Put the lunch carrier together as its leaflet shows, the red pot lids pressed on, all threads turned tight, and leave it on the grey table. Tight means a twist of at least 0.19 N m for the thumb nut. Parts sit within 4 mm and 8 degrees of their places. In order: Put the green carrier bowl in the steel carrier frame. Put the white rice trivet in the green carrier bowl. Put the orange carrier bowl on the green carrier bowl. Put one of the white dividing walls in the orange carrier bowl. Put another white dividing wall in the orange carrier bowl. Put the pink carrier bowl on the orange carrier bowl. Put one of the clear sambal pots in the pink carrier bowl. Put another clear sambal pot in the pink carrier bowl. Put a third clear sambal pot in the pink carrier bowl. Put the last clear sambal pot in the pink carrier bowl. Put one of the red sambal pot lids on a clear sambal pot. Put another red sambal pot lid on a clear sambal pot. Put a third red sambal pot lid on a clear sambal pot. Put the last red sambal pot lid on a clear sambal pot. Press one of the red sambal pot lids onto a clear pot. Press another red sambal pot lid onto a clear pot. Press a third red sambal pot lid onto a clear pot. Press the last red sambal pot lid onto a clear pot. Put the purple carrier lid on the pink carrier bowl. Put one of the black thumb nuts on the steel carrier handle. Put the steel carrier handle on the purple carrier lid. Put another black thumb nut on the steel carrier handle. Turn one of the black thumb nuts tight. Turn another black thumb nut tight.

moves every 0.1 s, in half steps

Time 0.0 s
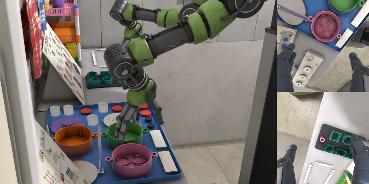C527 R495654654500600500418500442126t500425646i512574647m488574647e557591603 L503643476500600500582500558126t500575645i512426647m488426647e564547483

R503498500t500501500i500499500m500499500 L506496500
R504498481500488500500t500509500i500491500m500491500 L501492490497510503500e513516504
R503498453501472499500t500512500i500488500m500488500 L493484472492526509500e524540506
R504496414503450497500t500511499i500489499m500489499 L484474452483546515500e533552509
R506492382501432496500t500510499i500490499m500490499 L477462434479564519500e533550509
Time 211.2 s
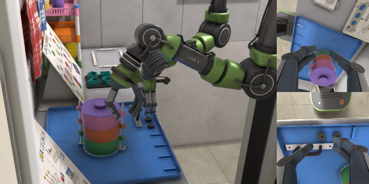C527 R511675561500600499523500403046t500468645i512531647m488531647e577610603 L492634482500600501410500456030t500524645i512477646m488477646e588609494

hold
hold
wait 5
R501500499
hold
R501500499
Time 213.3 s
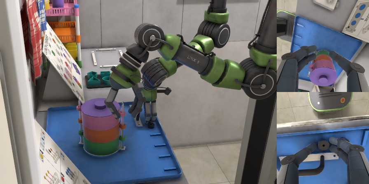C527 R512685562500600500519500402029t500477645i512523646m488523646e577610602 L492634482500600501410500456030t500524645i512477646m488477646e588609494

Rt500499500i500501500m500501500
Rt500497501
hold
Rt500503500i500496500m500497500
Rt500509500m500494500
Rt500504500i500496500m500496500
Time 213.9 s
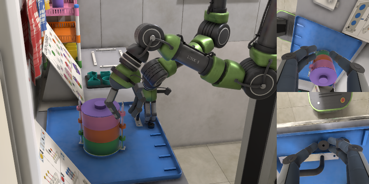C527 R512685562500600500519500402025t500479645i512520646m488521646e577610602 L492634482500600501410500456030t500524645i512477646m488477646e588609494

Rt500504500i500496500m500496500
Rt500499500i500501500m500496500
Ri500501500m500496500
Rt500503499i500498499m500499499
Rt500508497i500494498m500497498
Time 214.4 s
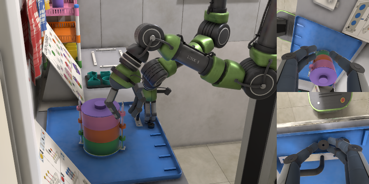C527 R512685562500600500519500402021t500480645i512520646m488516646e577610602 L492634482500600501410500456030t500524645i512477646m488477646e588609494

Rm500497499
Rt500505499i500495499
Rt500505499i500494499m500496499
Rt500506498i500493498m500495498
Rt500507498i500492498
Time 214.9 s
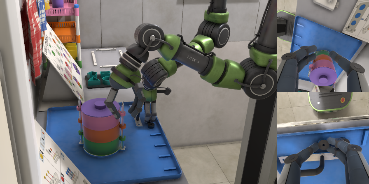C527 R512685562500600500519500402018t500483645i512519646m488516646e577610602 L492634482500600501410500456030t500524645i512477646m488477646e588609494

hold
hold
R501484501499502501500 Lt500502500i500498500m500498500
R501470501495508506500
R500450503486522512500
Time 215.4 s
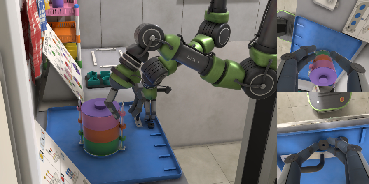C527 R512683562499600499518499402018t500483645i512519646m488515645e577610603 L492634482500600501410500456033t500526645i512476646m488475646e588609494

R499440507477536519500
R493432510466556528500
R488430513459574532500
R478432515453588535500
R471434516450598533500
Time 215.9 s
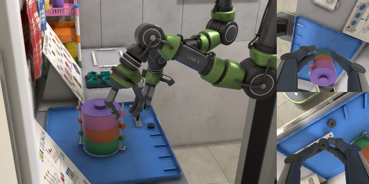C527 R509669563474594480477474406018t500483645i512519646m488515645e586609610 L492634482500600501410500456034t500526645i512475646m488475646e588609494

R464440518451604528500
R458442518453608524500 L502498504
R454446520455610518500 L505494527499504501500
R448448520457610514500 L509488555499506501500
R444452522456612508500 L513488592500508500500
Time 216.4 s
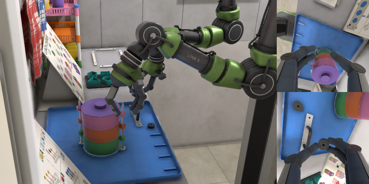C527 R499658566446582482430444456018t500483645i512518646m488515645e592609612 L492633487499600500409500458034t500526645i512475646m488475646e588609495

R441454522458612504500 L515492618500510500500
R440456523458612499500 L517504642500510500500
R437458523457612496500t500508497i500491497m500496499 L519514652500512500500
R434458523457612490500t500509497i500490497m500495499 L521526659500512500500
R434460523457610484500t500511496i500489496m500494498 L521534659501512499500
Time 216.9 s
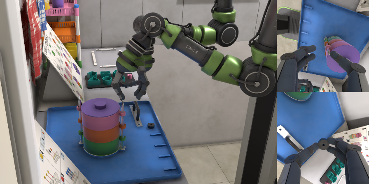C527 R487651571441580502422442525017t500483645i512518646m488516646e586610607 L495634512500600500407499464034t500526645i512475646m488475646e589609498

R431460523457610479500m500493498 L521540659501512499500
R431462523457608473500t500511496 L521546656501512499500
R430464525458606466500 L520552654501512501500
R430464528458604460500 L520558651501512501500
R432466526459600456500 L519568647501514501500
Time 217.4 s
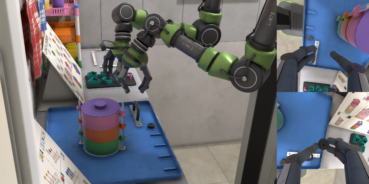C527 R473643576468594513462475589017t500483645i512518646m488515646e568609601 L498645546500600499404500472034t500526645i512475646m488475646e586609503

R434468526462594453500 L519578638501514501500
R443472523466580454500 L517588620503512500500
R451478520470566458500 L514594599503510500500
R469484512479544472500 L511590573503508500500
L510578548500506500500
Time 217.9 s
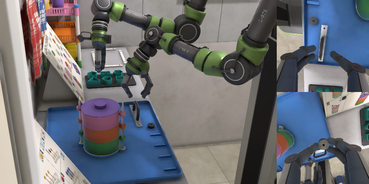C527 R463639580499600501505499600017t500483645i512518646m488515646e549605602 L500662567500600500402500479034t500526645i512475646m488475646e582607511

L506552525
L505528510501502501500
hold
L503500500
hold
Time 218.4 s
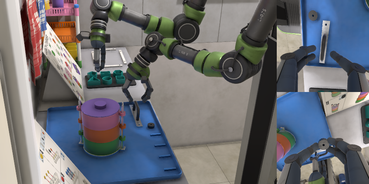C527 R463639580500600500507500600017t500483645i512518646m488515646e548605602 L501667569500600500402500480034t500526645i512475646m488475646e581607513

hold
L501510499
L501520499t500496499i500502500m500502500
L500530497t500499500i500501500m500501500
L500534497500502500500t500496500i500503500m500502500
L500530497t500501500i500500501m500500501
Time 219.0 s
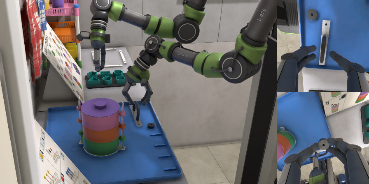C527 R463639580499600500507500600017t500483645i512518646m488515646e548605602 L501671569500600500402500481031t500524645i512477646m488476646e580606513

L501524499t500501500i500499500
L501514499500500500500i500499500
Ri500488496
hold
hold
Lt500497500i500504500m500505499
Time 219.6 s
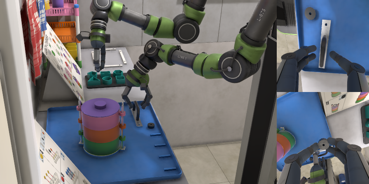C527 R463639580499600500507500600017t500483645i512518646m488515646e548605602 L501675569500600500402500481032t500525645i512476647m488476647e580606513

Lt500496500i500505500m500506499
Lt500496500i500505500m500506499
Lt500496500i500505500m500505500
Lt500496500i500505500m500504500
Lt500496500i500505500m500504500
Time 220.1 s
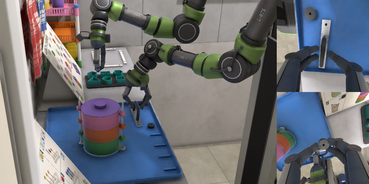C527 R463639580499600500507500600017t500483645i512518646m488515646e548605602 L501675569500600500402500481019t500519645i512483647m488483646e580606513

Lt500496500i500505500m500504500
Lt500496500i500505500m500504500
Lt500496500i500505500m500504500
Lt500496500i500505500m500504500
Lt500501500i500500499m500505500
